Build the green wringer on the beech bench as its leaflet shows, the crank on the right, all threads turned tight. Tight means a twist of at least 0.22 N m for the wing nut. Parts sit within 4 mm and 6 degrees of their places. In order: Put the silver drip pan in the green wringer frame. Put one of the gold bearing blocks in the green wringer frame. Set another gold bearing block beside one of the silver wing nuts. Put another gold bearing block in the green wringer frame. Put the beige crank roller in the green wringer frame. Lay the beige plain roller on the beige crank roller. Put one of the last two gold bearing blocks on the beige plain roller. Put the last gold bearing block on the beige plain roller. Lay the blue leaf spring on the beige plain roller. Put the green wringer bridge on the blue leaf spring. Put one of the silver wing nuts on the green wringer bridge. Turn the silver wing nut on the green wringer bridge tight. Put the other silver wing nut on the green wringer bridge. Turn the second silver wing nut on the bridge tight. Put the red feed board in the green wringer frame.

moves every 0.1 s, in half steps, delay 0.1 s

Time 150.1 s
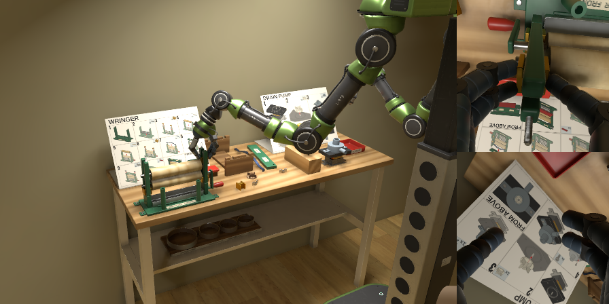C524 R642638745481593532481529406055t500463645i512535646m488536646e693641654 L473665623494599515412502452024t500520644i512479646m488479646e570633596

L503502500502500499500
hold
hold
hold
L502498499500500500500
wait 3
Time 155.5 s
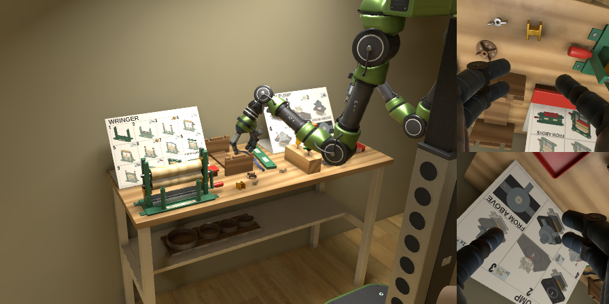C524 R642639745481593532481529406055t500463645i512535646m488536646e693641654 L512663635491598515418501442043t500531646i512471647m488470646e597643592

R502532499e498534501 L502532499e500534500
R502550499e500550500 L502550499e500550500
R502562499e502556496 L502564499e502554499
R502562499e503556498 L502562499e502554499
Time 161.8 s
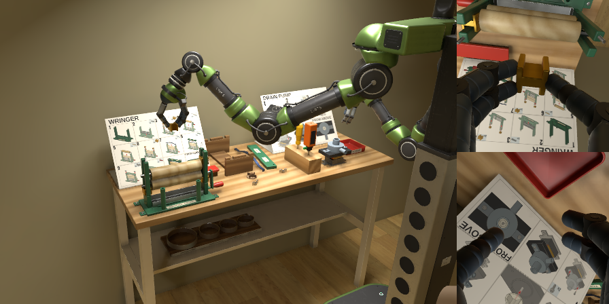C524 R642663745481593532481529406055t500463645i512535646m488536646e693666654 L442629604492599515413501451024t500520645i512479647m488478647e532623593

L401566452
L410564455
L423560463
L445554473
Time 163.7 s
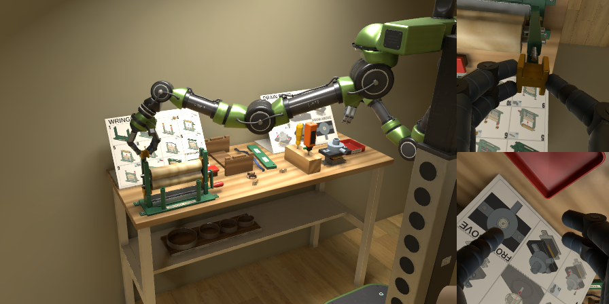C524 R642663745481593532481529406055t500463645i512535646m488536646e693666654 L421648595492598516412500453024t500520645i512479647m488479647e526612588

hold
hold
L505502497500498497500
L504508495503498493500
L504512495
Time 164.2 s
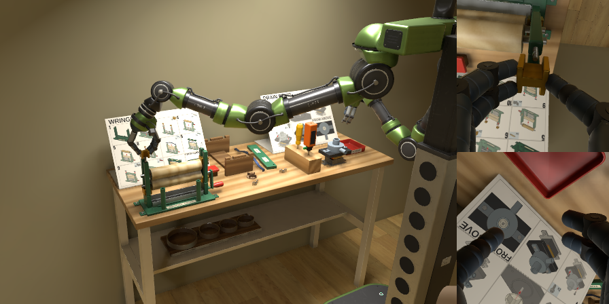C524 R642663745481593532481529406055t500463645i512535646m488536646e693666654 L421649595493598516412502452024t500520645i512479647m488479646e525611587

L502510496
L503510498
L503508498
L504510499
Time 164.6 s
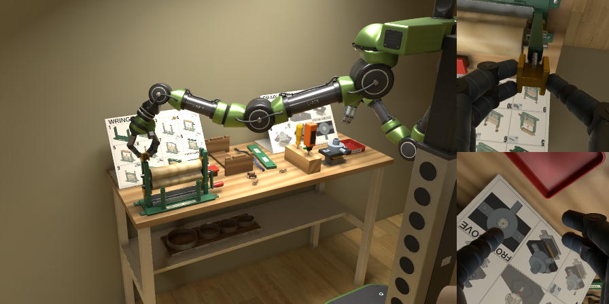C524 R642663745481593532481529406055t500463645i512535646m488536646e693666654 L421651595495598517412503452024t500520645i512479647m488479646e525611587

L504508499
hold
hold
hold
L503510498
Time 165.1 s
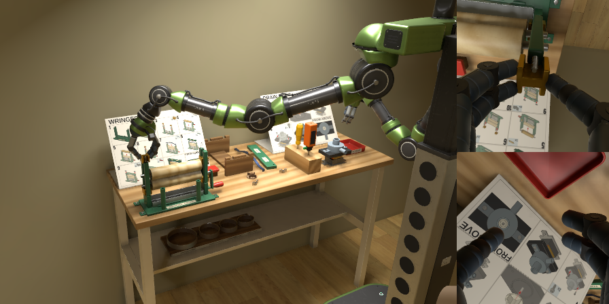C524 R642663745481593532481529406055t500463645i512535646m488536646e693666654 L421653595494598517412503452024t500520645i512479647m488479646e525611587

L503522498
L503540498
L503550498501500502500
L505550497
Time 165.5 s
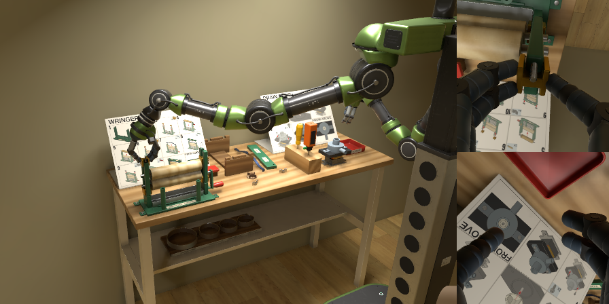C524 R642664745481593532481529406055t500463645i512535646m488536646e693666654 L421658595494598517412503452024t500520645i512479647m488479646e526612587

L505544497
L505530497
L503520498
L503508498
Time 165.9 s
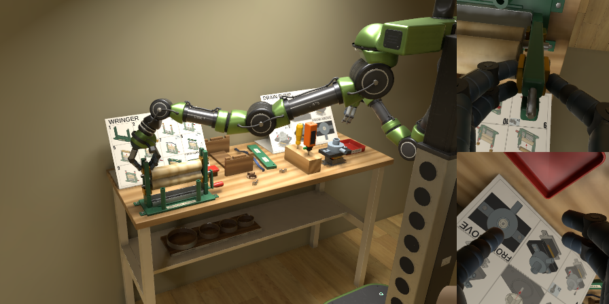C524 R642663745481593532481529406055t500463645i512535646m488536646e693666654 L421665595494598517412503452024t500520645i512479646m488479646e526614587

hold
hold
hold
L502498499
hold
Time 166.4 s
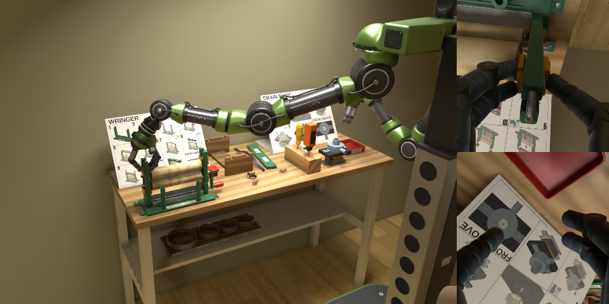C524 R642664745481593532481529406055t500463645i512535646m488536646e693666654 L421665595494598517412503452024t500520645i512479646m488479646e526613587

hold
hold
Lt500492498i500509498m500508498
Lt500499500i500502500m500501500
Lt500501500i500499500m500499500
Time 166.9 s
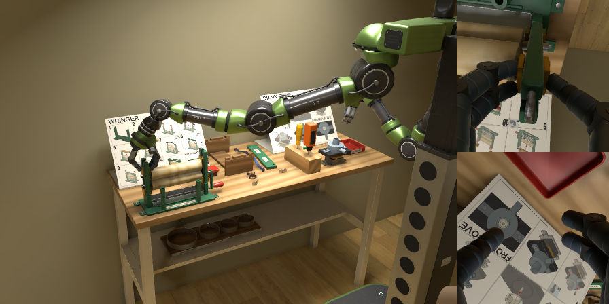C524 R642663745481593532481529406055t500463645i512535646m488536646e693666654 L421665595494598517412503452025t500521646i512479646m488479646e526613587

Lt500502500i500497500m500497500
Lt500503500i500496500m500496500
L504498499t500507500i500493500m500494500
Li500492501
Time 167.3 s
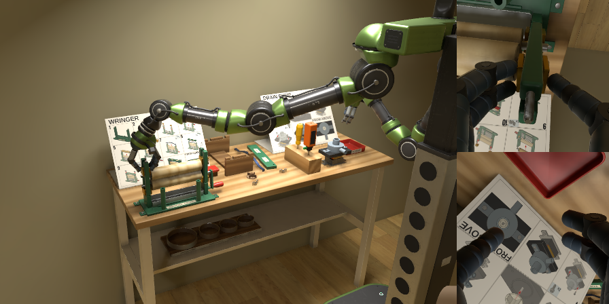C524 R642663745481593532481529406055t500463645i512535646m488536646e693666654 L421665595494598517412503452031t500524646i512477646m488475647e526613587

Li500492501m500497500
hold
Li500495500
R506500505498502501500t500506500i500494500m500494500 L504496499
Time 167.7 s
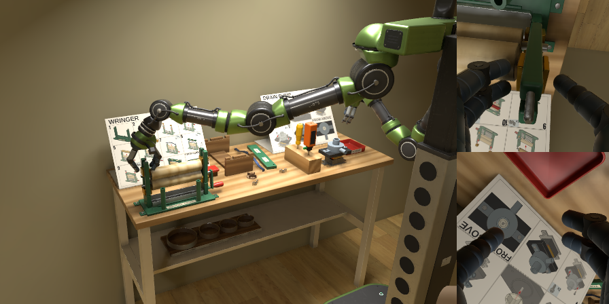C524 R642663745481593532481529406055t500463645i512535646m488536646e693666654 L421665595494598517412503452041t500529646i512470647m488472647e526613587

R514498520497510502500t500512500i500488500m500488500 L504488499
R522496536495518503500i500488500 L506474498
R530496550492528506500t500501500i500499500m500499500 L503454498i500503500
R534494559490536507500t500509498i500493499m500493499 L508434501i500504500
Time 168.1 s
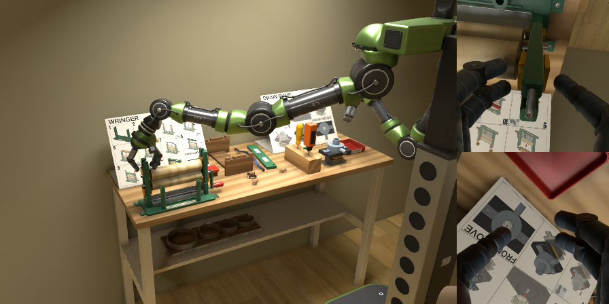C524 R644663749482593531475527407035t500473645i512525646m488526646e692665658 L421663595494598517412503452043t500529646i512467647m488472647e526614587

R537494564489542508500t500504500i500497500m500496500 L517414510501498502500
R538492566490544510500t500510498i500491498m500492498 L534412528501496504500
R538494566488546511500t500498502i500500501m500500501 L559430554502496506500
R540494565489546512500t500504499i500496499m500496499 L583458577502496506500
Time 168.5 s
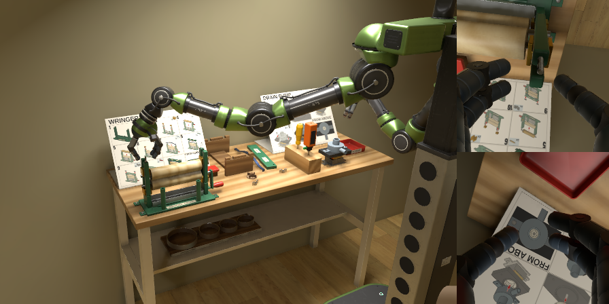C524 R650663760484594529452519414024t500480644i512520646m488521645e688660668 L424650597492598517413501451041t500529646i512471647m488471647e528618589

R537494564491546511500t500497501i500502501m500501501 L597480591502496506500
R537494564492546513500 L603492596502494506500
R538494566492546513500t500497501m500502501 L605496598502494506500
R540492565493544515500 L605498598503494508500
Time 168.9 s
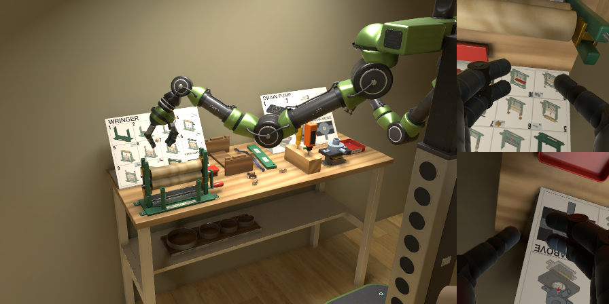C524 R656662771485595528430510429026t500478645i512521646m488521646e686655679 L439646612487597518414498448041t500529646i512471647m488471647e539632597

R539492563495540513500 L605498598503494508500
R534494556495534511500 L605500598503494508500
R529496545497526507500 L603500599502494506500
R521496534499520506500 L603500599502494506500
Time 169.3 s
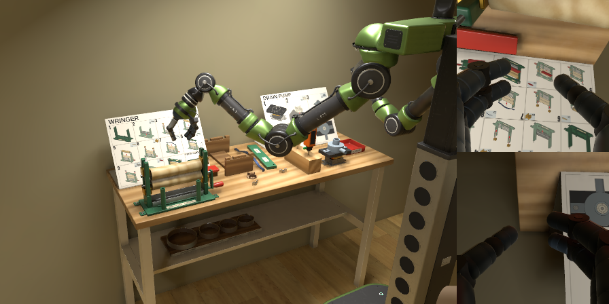C524 R661661781484595528416502446028t500477645i512522646m488522647e686649688 L456646629481596519416494445041t500529646i512471647m488471647e550642604

R514496520 L603500599502494506500
L603500596502494506500
L603500596502494506500
R503500498 L598502592502494506500
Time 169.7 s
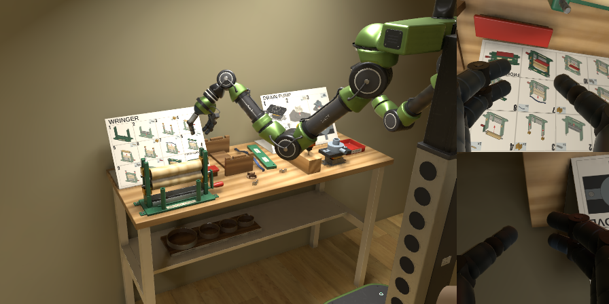C524 R663661785484595529412500452028t500477645i512522646m488522647e686647690 L472646646476595519419491442041t500529646i512471647m488471647e561648612

L590508584502496506500
L572514569501496504500
L552524547
L531526527501498502500
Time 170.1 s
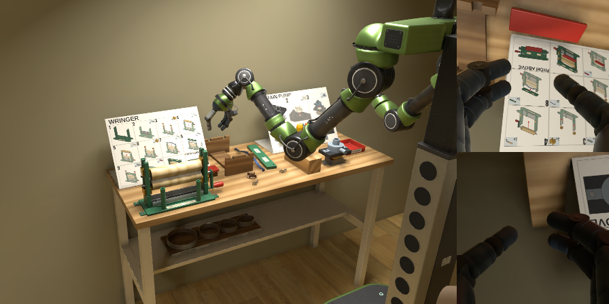C524 R664661785484595529412500452028t500477645i512522646m488522647e686648689 L486648660472594519421489440041t500529646i512471647m488471647e569651617

L515520511
hold
L503502500500500500500
hold
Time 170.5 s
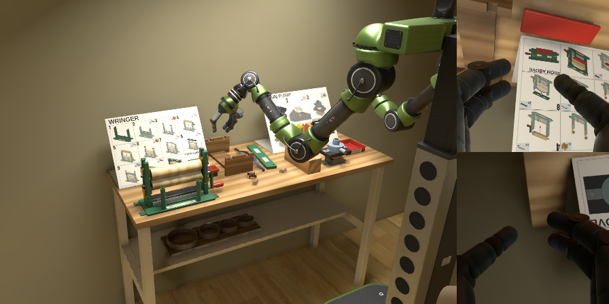C524 R663661785484595529412500452028t500477645i512522646m488522647e686648689 L489651662472594519421489439041t500529646i512471647m488471647e571652617

L502498499
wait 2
L500498497
L498498497
hold
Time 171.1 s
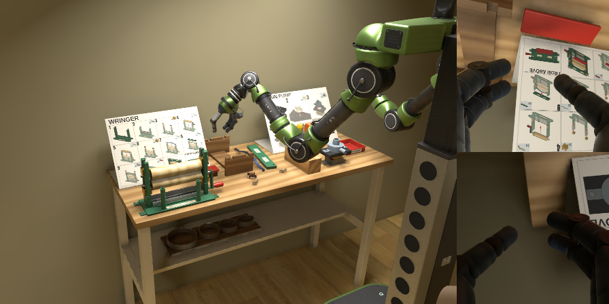C524 R663661785484595529412500452028t500477645i512522646m488522647e686648689 L489651662472594519421489439041t500529646i512471647m488471647e571652617

hold
L502498499
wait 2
B500501500
B500505500
